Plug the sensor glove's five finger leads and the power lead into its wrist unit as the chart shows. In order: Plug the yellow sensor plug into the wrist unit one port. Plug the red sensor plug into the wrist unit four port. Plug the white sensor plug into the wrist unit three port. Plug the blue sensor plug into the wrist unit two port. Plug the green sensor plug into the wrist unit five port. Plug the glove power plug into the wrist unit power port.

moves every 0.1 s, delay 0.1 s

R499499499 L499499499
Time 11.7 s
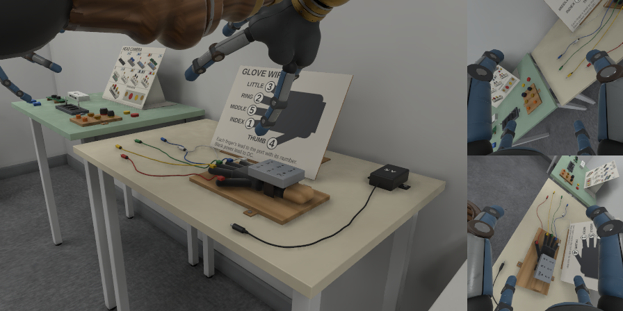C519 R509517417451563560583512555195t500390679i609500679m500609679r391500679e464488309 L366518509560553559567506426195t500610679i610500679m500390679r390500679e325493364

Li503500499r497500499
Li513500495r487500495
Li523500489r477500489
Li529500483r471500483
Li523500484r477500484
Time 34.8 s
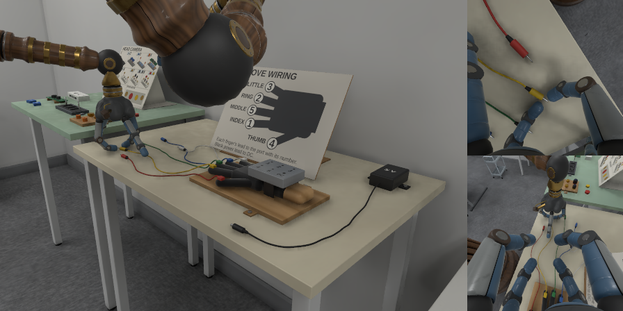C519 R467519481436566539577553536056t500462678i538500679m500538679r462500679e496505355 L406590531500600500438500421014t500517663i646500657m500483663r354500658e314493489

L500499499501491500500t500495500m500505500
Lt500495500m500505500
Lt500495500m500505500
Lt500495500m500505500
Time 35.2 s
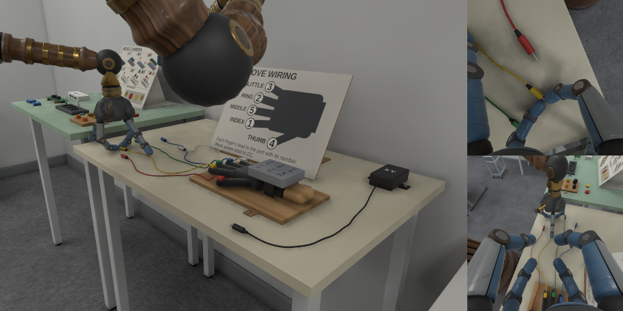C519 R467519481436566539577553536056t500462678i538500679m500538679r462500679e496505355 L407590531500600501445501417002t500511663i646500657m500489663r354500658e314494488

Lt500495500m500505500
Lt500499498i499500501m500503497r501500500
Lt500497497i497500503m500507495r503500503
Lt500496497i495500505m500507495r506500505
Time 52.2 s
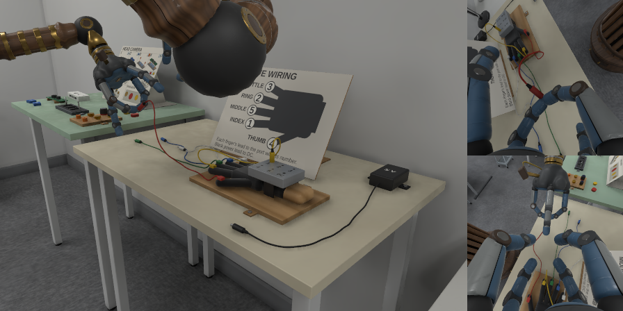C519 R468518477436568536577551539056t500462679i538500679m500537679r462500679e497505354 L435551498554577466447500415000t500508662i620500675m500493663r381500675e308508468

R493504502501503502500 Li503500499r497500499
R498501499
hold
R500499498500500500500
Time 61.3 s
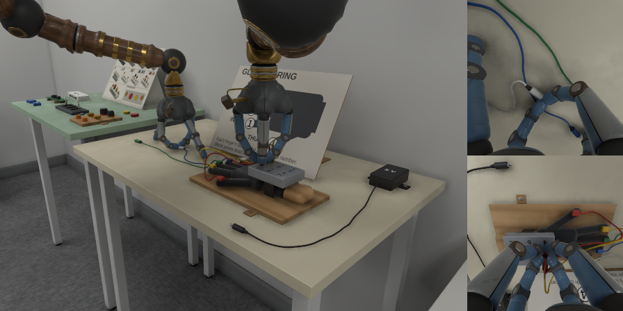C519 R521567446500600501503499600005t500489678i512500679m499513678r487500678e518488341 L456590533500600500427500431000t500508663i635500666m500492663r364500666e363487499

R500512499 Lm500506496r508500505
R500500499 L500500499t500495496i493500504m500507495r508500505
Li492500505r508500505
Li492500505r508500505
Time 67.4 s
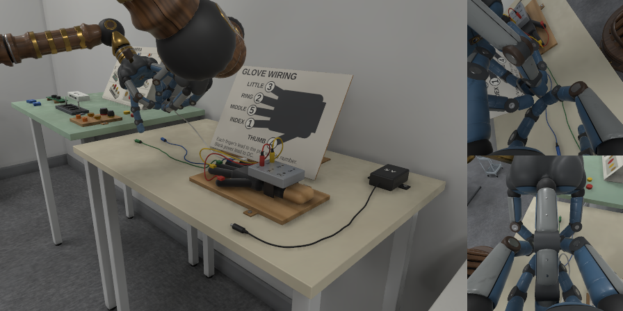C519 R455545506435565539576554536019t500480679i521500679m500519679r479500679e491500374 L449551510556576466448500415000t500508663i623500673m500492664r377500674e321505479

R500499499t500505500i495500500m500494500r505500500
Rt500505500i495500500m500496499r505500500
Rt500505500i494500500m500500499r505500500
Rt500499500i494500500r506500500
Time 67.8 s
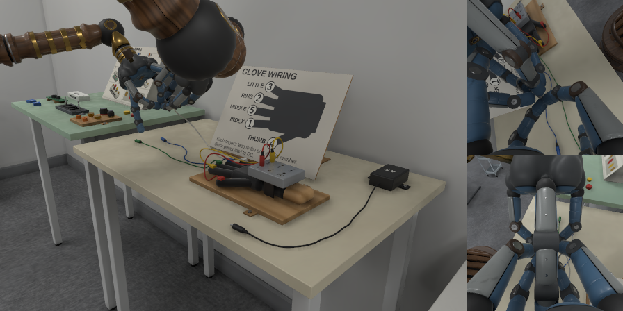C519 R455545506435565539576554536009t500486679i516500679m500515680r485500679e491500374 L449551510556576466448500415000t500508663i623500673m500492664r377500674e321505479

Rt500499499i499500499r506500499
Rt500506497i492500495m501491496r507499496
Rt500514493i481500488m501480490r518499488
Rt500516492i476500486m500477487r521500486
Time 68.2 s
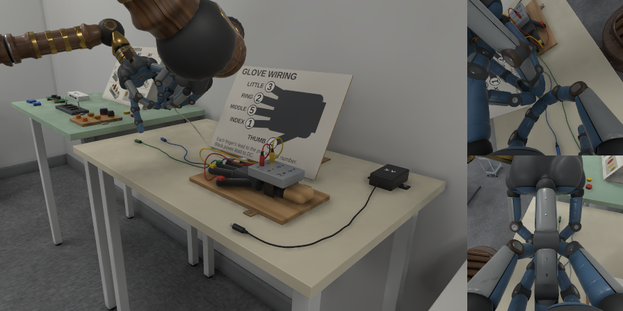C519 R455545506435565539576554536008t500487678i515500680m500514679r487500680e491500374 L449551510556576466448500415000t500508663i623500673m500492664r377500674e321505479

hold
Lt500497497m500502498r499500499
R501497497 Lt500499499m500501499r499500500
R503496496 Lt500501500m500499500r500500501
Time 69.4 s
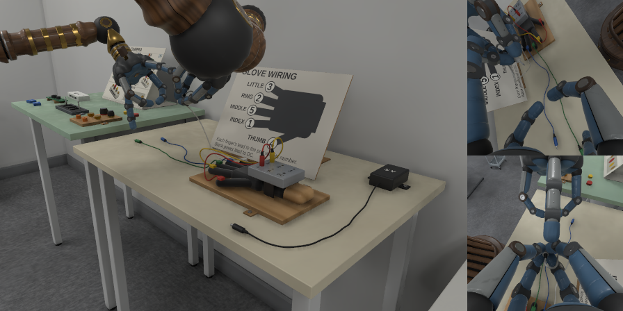C519 R472540495437570534576547544006t500488679i513500679m499513679r488500679e500496368 L442549517554577466447501415020t500520663i640500662m500480663r362500663e317500483

R536494472501484489500t500520487i470500479m501471480r528500480 L488502540510509511500i504500497r495500496e515467537
R536494471500484489500 L493505541512509512500r497500497e522466537
R535493470500484488500 L498508541512509512500
R535492469501484488500e520481494 L501511540512509512500
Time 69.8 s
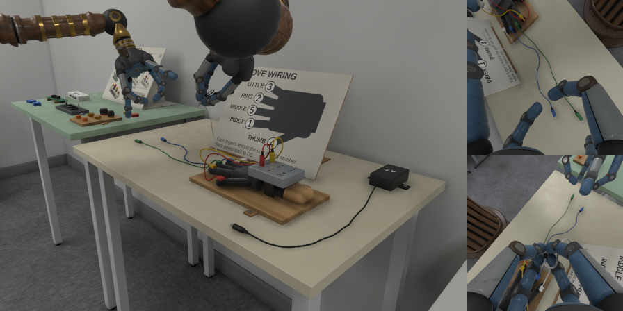C519 R488538483443579522571534562005t500488678i513501679m499513679r488500679e508490364 L436551535537589473436503424022t500520663i646500658m500479663r355500658e325486498

R534492469501485488500e520481493 L502516538513508513500
R534492469500485488500e518482493 L503522535513508513500
R534492469500484489500e517483493 L503529529513509512500
R534493470500484489500e516483491 L502534522513509512500
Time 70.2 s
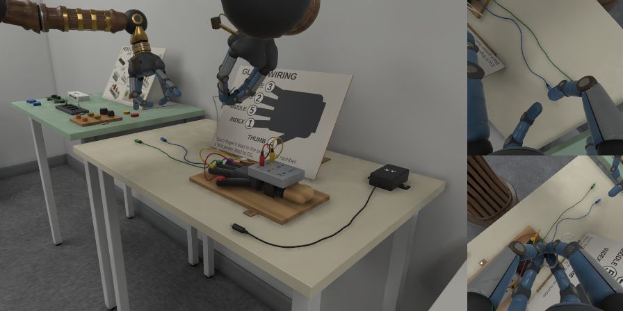C519 R504535470454588512560520577005t500488678i513501679m499513679r488500679e516483358 L437560553517597485425502434022t500520663i646500658m500479663r354500657e340477506

R534493469500485488500 L501536514512508511500
R533492469501485488500 L501534507510506509500
R533494468501484488500 L500525502507503505500
R533496468500484488500e514486484 L499516498
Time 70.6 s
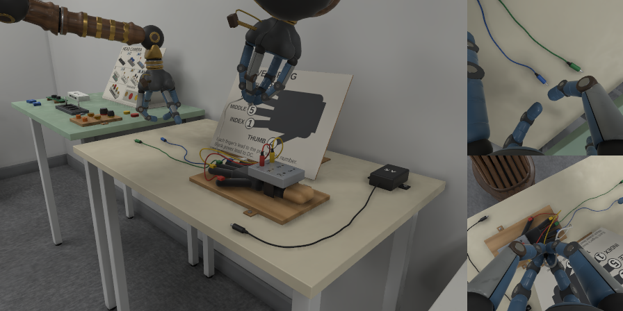C519 R519533457469595505543510590005t500488678i513501679m499513679r488500679e522479350 L437575560501600498418500443022t500520663i646500658m500479663r354500657e351478506

R533498469500485489500e513486482 L499509497
R532502470500485489500e510490480 L499504498501500500500
R528512474501485488500e506496482
R522524479501486489500e502501484
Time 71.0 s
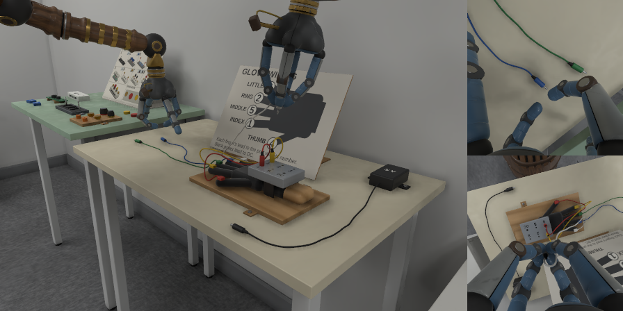C519 R534534444485599501522503597005t500488678i513501679m499513679r488500679e526476339 L437579559501600500418500443022t500520663i646500658m500479663r354500657e351479505

R512534488501487490500e498507491
R503540495500489491500e494511498
R498535499500493494500e493511502
R498524500e494508503
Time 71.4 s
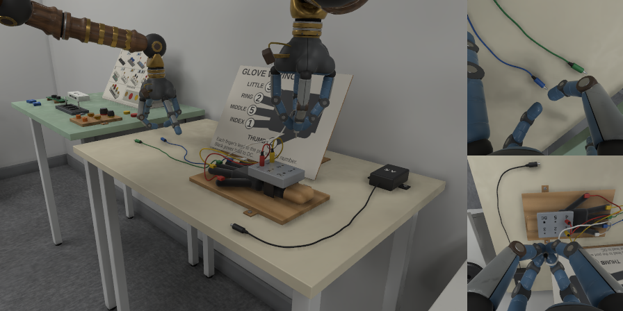C519 R539549440498600500504500600005t500488678i513501679m499513679r488500679e525480336 L437579559501600500418500443022t500520663i646500658m500479663r354500657e351479505

R499514499
R499507499501500499500t500517489i473499482m501474483r525500483 L500499498
Rt500514492i478499486m501479487r520500487
hold
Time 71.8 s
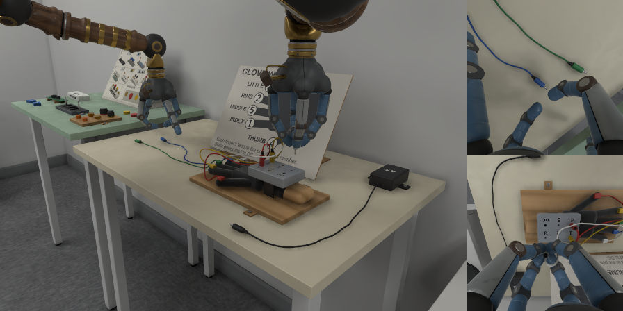C519 R539555440500600501503499600005t500488678i513501679m499513679r488500679e523481336 L437579559501600500418500443022t500520663i646500658m500479663r354500657e351479505

R499499499500500500500
hold
hold
hold
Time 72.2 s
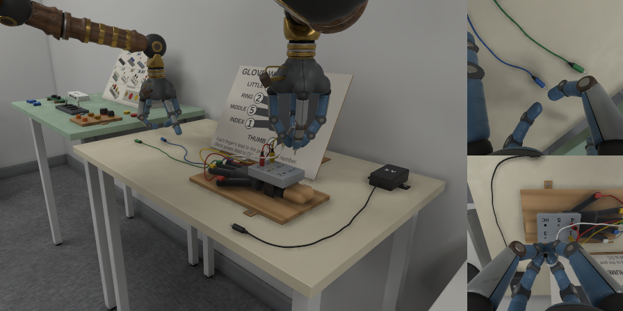C519 R539555440500600501503499600006t500488679i513501679m499513679r488500679e523481336 L437579559501600500418500443022t500520663i646500658m500479663r354500657e351479505

R500504499 L499504499
R499510499 L498510500
R499514499499500500500 L498516500
R499514499 L498520499e514505496
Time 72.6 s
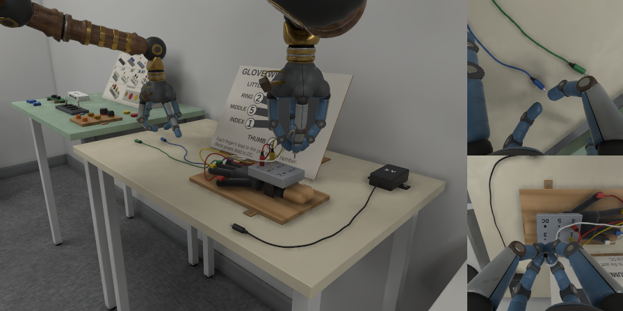C519 R539559440500600500503500600006t500488679i513501679m499513679r488500679e522483337 L436583560501600500418500443022t500520663i646500658m500479663r354500657e353481504

R499510499 L499518498500499501500e514502496
R500505498 L499511499
R500502498 L499505499501500500500
L500502499
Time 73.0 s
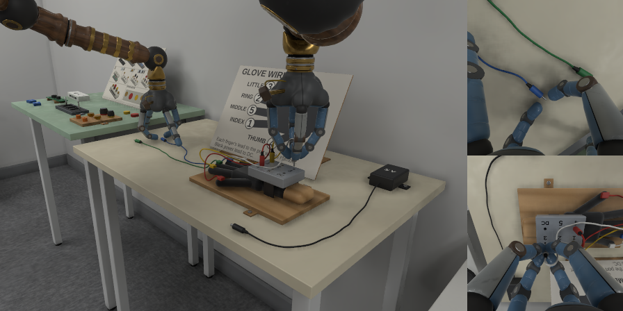C519 R539562440500600500503500600006t500488679i513501679m499513679r488500679e522484337 L436590560500600500418500442022t500520663i646500658m500479663r354500657e356482503

L500500499
hold
L499499498
hold
Lt500497500m500503500
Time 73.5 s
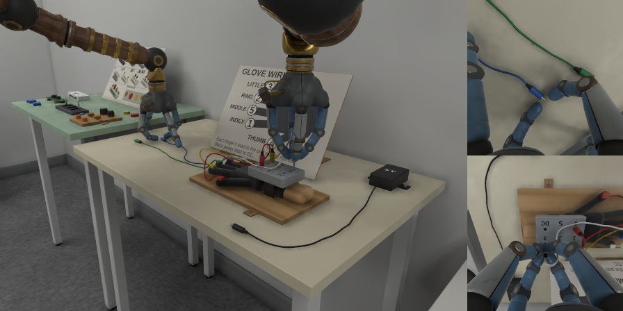C519 R539562440500600500503500600006t500488679i513501679m499513679r488500679e522484337 L436590560500600500418500442022t500520663i646500658m500479663r354500657e355482503

R500499498 Lt500495500m500506500
R500501498 Lt500494500
R500503498 Lt500494499m500506499
R499504499 Lt500494499m500506499
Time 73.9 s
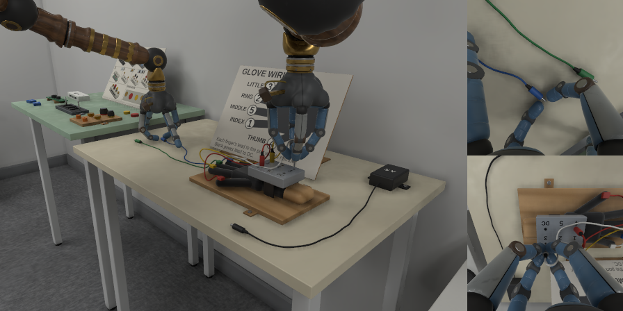C519 R539563440500600500503500600006t500488679i513501679m499513679r488500679e521484337 L436590560500600500418500442011t500515663i646500658m500484663r354500657e355482503

R499504499 Lt500495500m500506500
R499505499 Lt500495500m500505500
R500505499 Lt500496500m500505500
R500506499t500515491i477499485m501477486r522500486 L500499499t500499499m500502498
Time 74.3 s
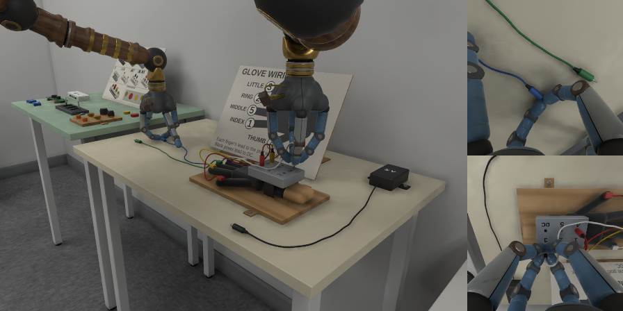C519 R539565440500600500503500600006t500488679i513501679m499513679r488500679e521485337 L436590560500600500418500442000t500508663i646500658m500490663r354500657e355482503

R500507499t500517490i474499483m501475484r524500484 Lt500498498i498500502m500505496r503500503
R500507499t500519488i471500480m501472481r527500481 Li495500504r505500504
R499508499t500520487i470500479m501471480r528500480 Lt500497498i493500506m500505497r507500506
R499509498 Lt500496497i492500506m500506496r508500506
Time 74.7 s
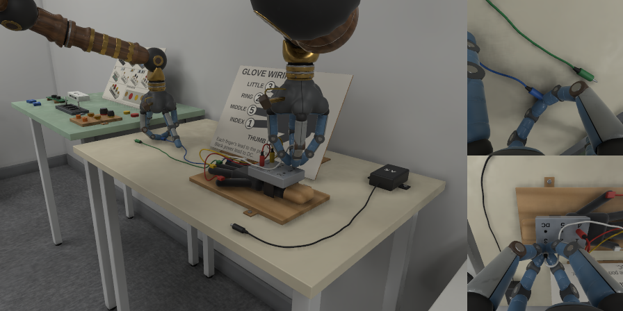C519 R539566440500600500503500600005t500488678i513501679m499513679r488500679e520486337 L436590560500600500418500442000t500508662i642500661m500492662r358500660e356482503

R499511498 Lt500497498i492500506m500504498r508500506
R500511499 Li492500506r508500506
R499511499 Li492500505r508500505
R500500499 Li493500505m500505497r508500505
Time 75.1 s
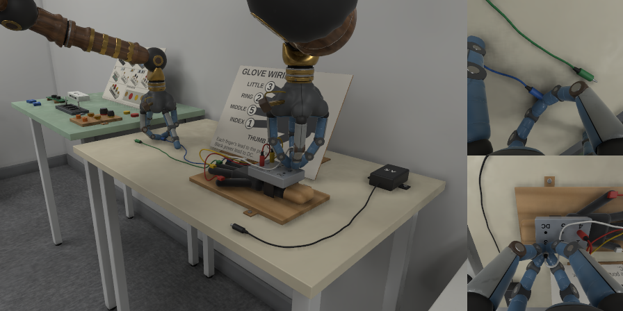C519 R539568440500600500503500600005t500489678i513501679m499513678r488500678e520486338 L436590560500600500418500442000t500508663i635500667m500492663r366500667e356482503

Lt500496497i493500505m500506496r508500505
L500500499i492500505r508500505
Li493499504r508499505
Li494499504m500505496r508499505
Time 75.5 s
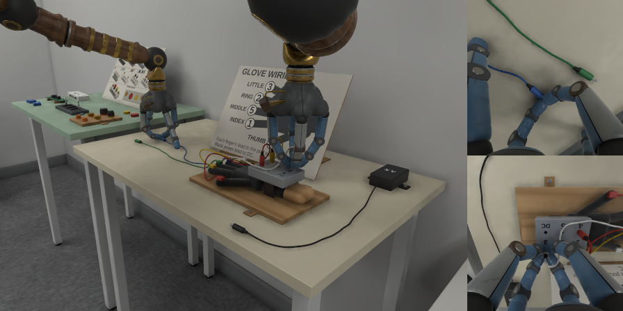C519 R539567440500600500503500600005t500489678i513501679m499513679r488500678e520486338 L436589560500600500418500442000t500508663i632501669m500492663r369501668e356482503

Li492500505r508499505
Lr508499505
R499500499t500517489i474499482m501474483r524500483 Lt500495496i493500504m500507495r508500505
Rt500508495i486499491m501486492r512500492 Lm500508494
R499499499t500498500i499499498m501499499r500500499 Lt500494495i493500504m500508493
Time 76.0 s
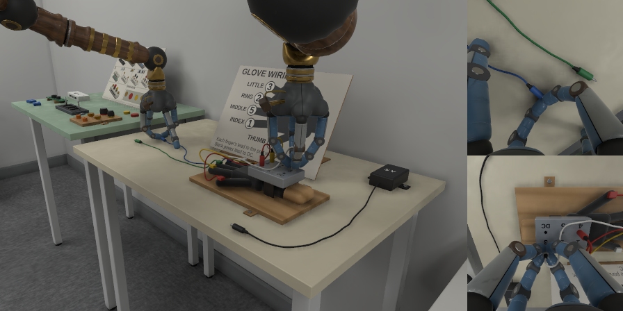C519 R539567440500600500503500600005t500488678i513501679m499513679r488500678e520486338 L436589560500600500418500442000t500508663i631501669m500492663r370501669e356482503

Rt500496500i503499500m501503500r496500500 Li492499505r508499505
Rt500496500m501503500r496500500
Rt500497500i502500500
Rm501502500
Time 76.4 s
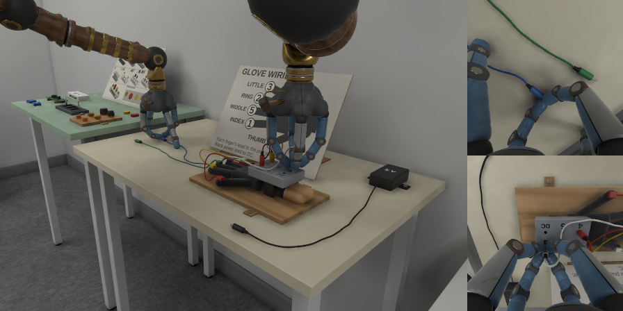C519 R539567440500600500503500600013t500484678i516500679m500516679r484500678e520486337 L436589560500600500418500442000t500507662i631500670m500492662r370501670e356482503

R500492499t500494500i506500500m500506500r494500500
R500479499t500489500i511500500m500511500r489500500 L500501499
R500465499500502501500t500485500i516500500m500516500r484500500 L500499499
R500455499500505504500t500484500i517500500m500517500r483500500e510484502 L499498498
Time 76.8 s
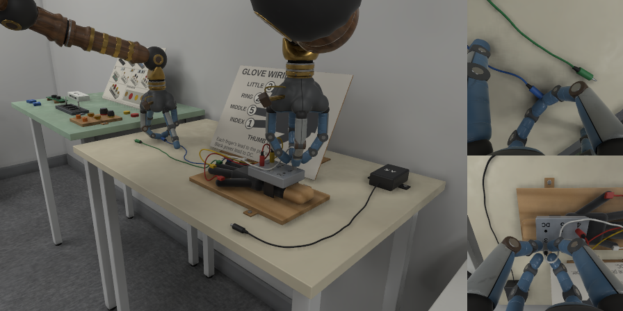C519 R539561440500600500504500600029t500475678i523500679m500523678r477500678e521484336 L436589560500600500418500442000t500507662i630500670m500492662r371500670e356482503

R500452499500509508500e511482505 L499494498m500508494r508500504
R500455500499513510500r493500501 L499490498
R495460505498514511500 L500483496t500495496i497500502m500507495r506500503
R487465511499514512500 L501474493t500497497i498500501m500504497r506500503
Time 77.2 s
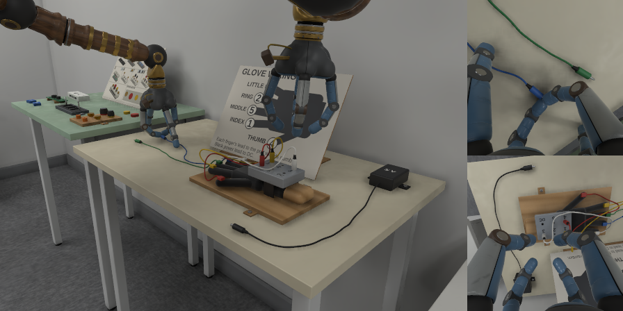C519 R539542440489599500519502598056t500462678i537500679m500538679r463500679e525478338 L436586559500600500418500442000t500507662i623500674m500492662r379500675e353481504

R479471517499515512500 L502468489499499499500t500497498i501500499m500503498r502500501
R475476521499515512500 L503467484497498497500t500497497m500504497e488493505
R473480524499515511500 L504469480494496494500t500496497i500501500m500505497r500500499e486496503
R473483524499515511500 L504472478491494492500t500495496i497500501m500506496r501500500
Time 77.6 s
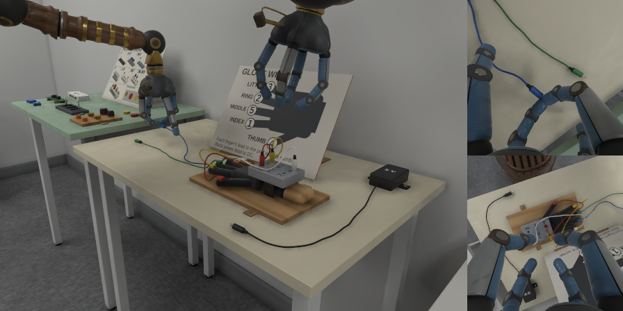C519 R529530448472596503539509591057t500462678i538500679m500538679r462500679e523478347 L438573554503600498420502440000t500508662i623500674m500492663r382500676e344478506

R472485525499514512500e494499522 L505476475490493491500m500507495r502500501
R472487525499514512500e493500521 L506478473490493490500t500494495i497500501m500508494
R472487525500514511500e491503519 L506481471489493490500i496500502
R472488524500515511500e490506516 L507482470489493489500i496500502
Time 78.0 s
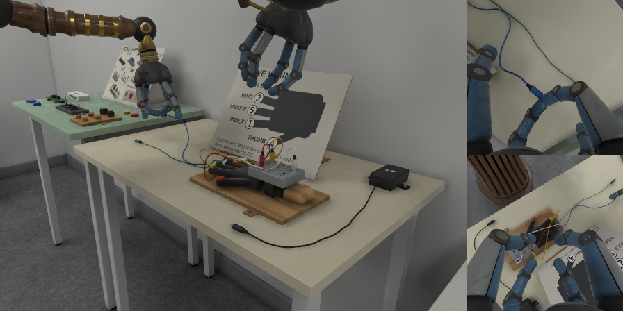C519 R517523460457590509556519580057t500462678i538500679m500538679r462500679e520479355 L441563543518597486427504432000t500508662i620500675m500492663r384500677e335483502

R472488524500515511500e490507515 L507484468490493489500
R470489524500515511500e489508515 L507486468490492490500
R470491524500515511500e488510513 L507488468489493490500
R470492524500514512500e487511512 L508489467489493489500
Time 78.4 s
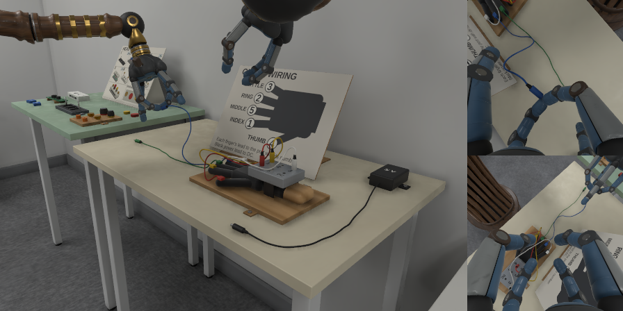C519 R503518472447582518569530566057t500462678i538500679m500538679r462500679e516483360 L445556530535590475436504423000t500508662i616500677m500492663r384500677e328491495

R470494524500514512500e486512511 L508490468490493490500
R470496524500515511500e485513509 L507492470491494491500
R469500523500515511500e484516507 L506494474493495492500
R470504522500514511500e483518505 L505495479494496493500i499500500m500507495r501500500
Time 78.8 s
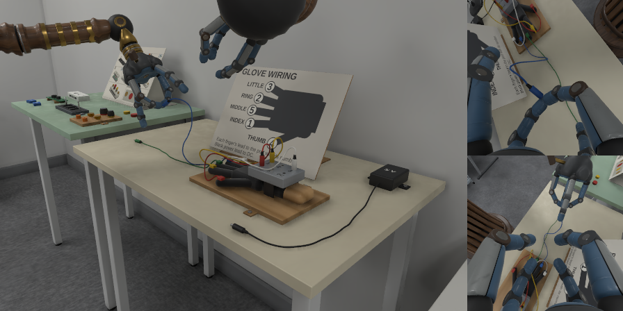C519 R490516484438573530575544549057t500462678i538500679m500538679r462500679e509489363 L448552516550580468444502417000t500508662i616500677m500492663r384500677e323501484

R474507518500512509500e484517503 L503496484495497495500t500496497m500504498
R481509512501508506500 L502497489t500497497i503500499m500502498r497500499
R490507505501505503500 L501498494499499499500i505500497r494500498
R496503500 Li506500497r494500497
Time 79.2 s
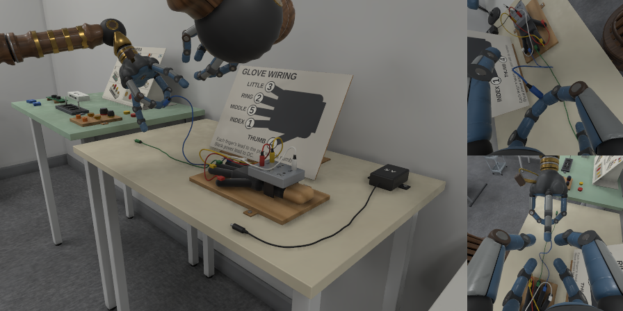C519 R480519491435566539576553537057t500462678i538500679m500538679r462500679e504495364 L450550511556575466447500415000t500508662i617500676m500492663r383500676e322505480

L500499498r496500498
L500499498
Li502500499r498500499
hold
R499500499t500502500i497500500m500497500r504500500
R496503501t500504500i496500500m500496500r505500500
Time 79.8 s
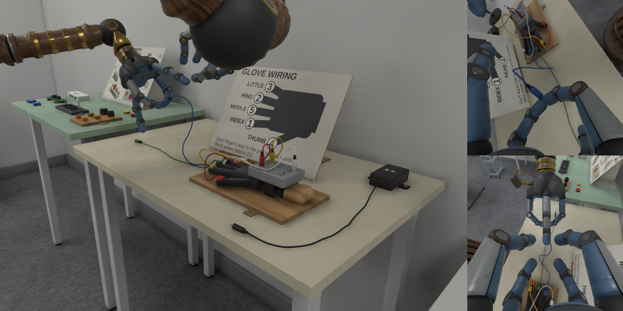C519 R479519492436566540577553536057t500462678i538500679m500538679r462500679e503495363 L450551510556575466448500415000t500507662i622500674m500492662r377500674e322505480

R491509504i496500500m500496500r505500499
R484517510t500504500i495500500m500496500r506500499
R477525515t500504500i495500500m500496500r505500500
R471531518t500504500i495500500m500496500
